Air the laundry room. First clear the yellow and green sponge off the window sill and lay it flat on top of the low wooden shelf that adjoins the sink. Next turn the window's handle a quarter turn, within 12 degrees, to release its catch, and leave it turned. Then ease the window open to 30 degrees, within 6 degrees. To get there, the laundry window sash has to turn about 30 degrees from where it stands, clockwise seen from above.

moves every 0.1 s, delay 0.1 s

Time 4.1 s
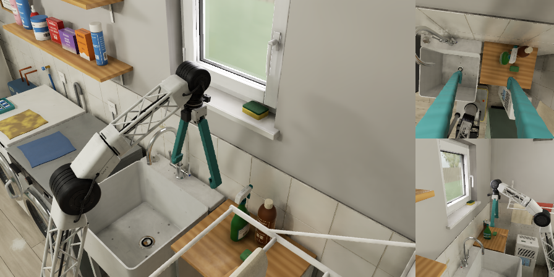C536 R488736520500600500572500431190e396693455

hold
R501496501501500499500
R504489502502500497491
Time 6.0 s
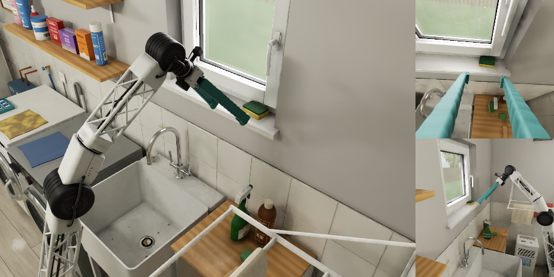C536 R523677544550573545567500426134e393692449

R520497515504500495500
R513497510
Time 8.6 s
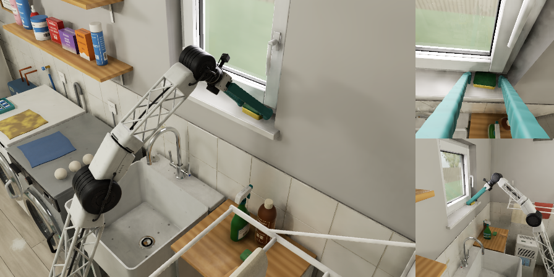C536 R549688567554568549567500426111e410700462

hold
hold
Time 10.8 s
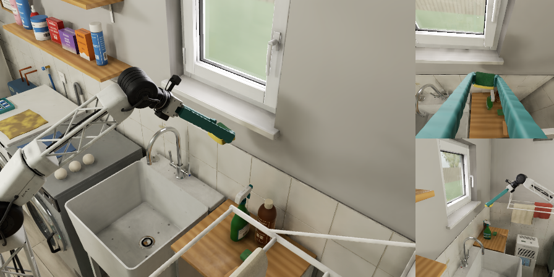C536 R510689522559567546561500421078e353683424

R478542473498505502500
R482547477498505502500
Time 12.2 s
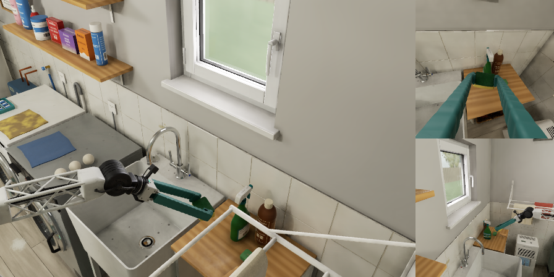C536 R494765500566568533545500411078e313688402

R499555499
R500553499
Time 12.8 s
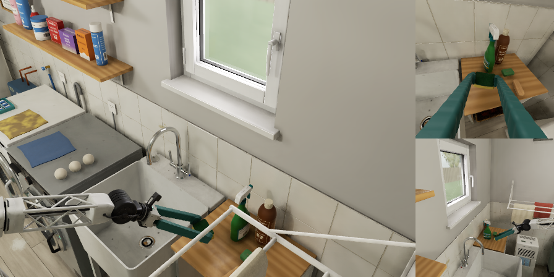C536 R494798500566568533545500411078e318686404

R500520500
R499513500
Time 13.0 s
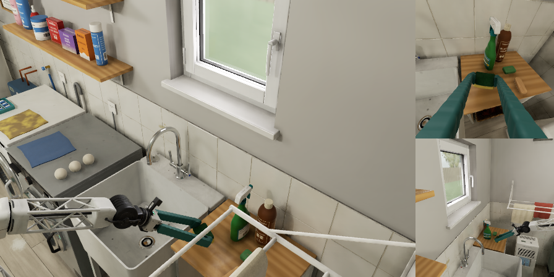C536 R494803500565568533545500411078e320686406

R500506500
hold
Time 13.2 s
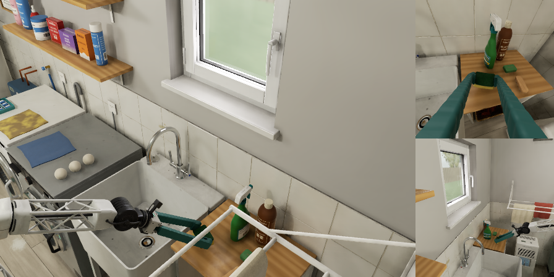C536 R494805500565568533545500411078e321686406

R500500500
hold
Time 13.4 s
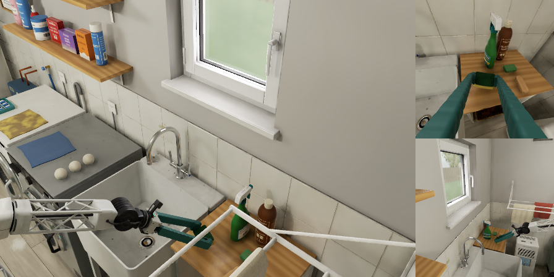C536 R494805500565568533545500411078e321686406

R500501500
R500507500
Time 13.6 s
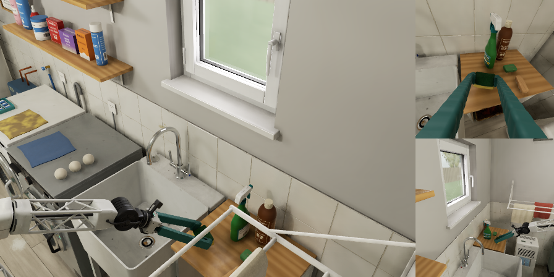C536 R494806500565568533545500411078e321686406

R500515500
R500522500
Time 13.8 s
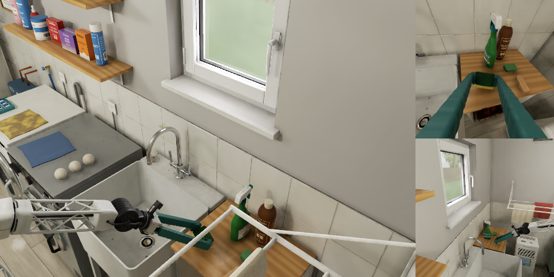C536 R494808500565569533545500411078e322686407

R500525500
R500520500
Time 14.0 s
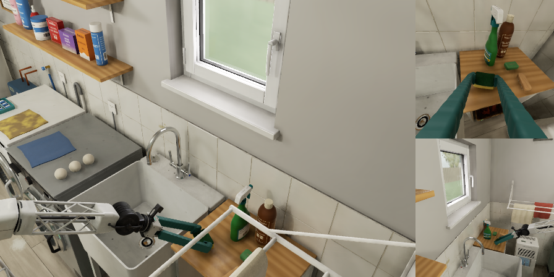C536 R494813500565568533545500411078e324685408

R500514499
hold
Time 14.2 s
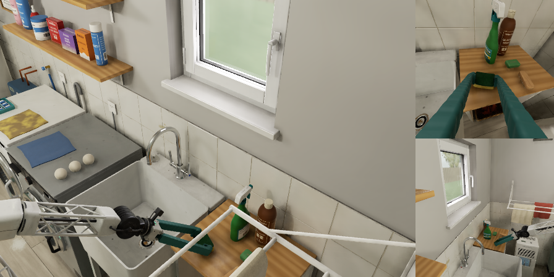C536 R494817500565568533545500411078e326685409

R500502500
hold
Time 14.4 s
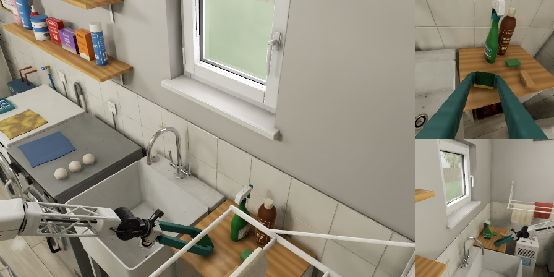C536 R494818500565568533545500411078e326685409

R500501500
hold
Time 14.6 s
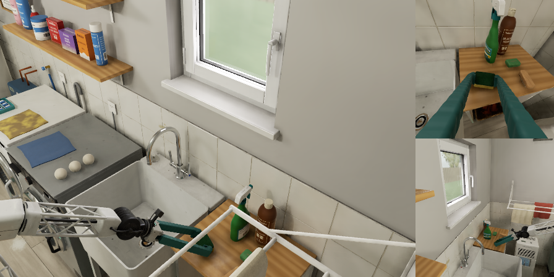C536 R494818500565568533545500411078e326685409

hold
R500500500500500500534
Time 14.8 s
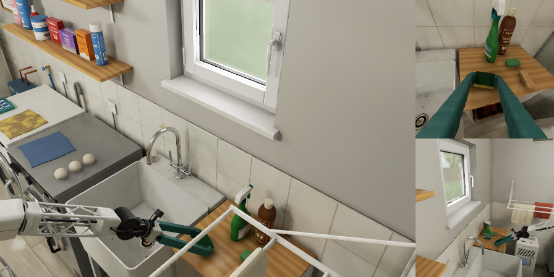C536 R494818500565568533545500411078e326685409

hold
hold
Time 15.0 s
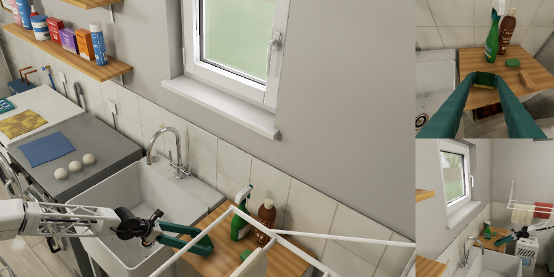C536 R494818500565568533545500411078e326685409

hold
hold
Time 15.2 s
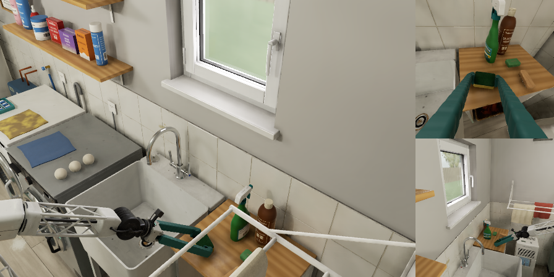C536 R494818500565568533545500411089e326685409

hold
hold
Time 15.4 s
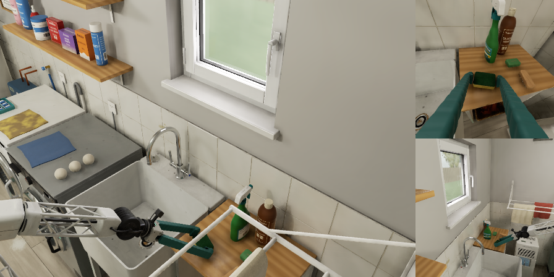C536 R494818500565568533545500411105e326685409

hold
hold
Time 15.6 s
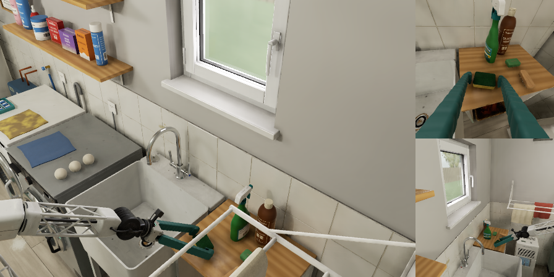C536 R494818500565568533545500411112e326685409

hold
R500492500
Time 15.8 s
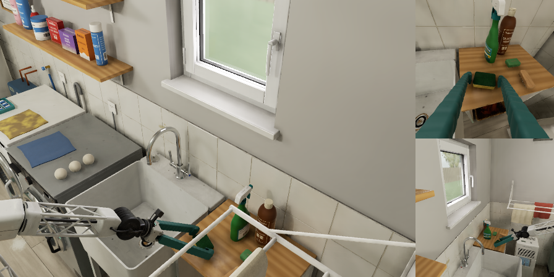C536 R494818500565568533545500411112e326685409

R500483500
R500472500
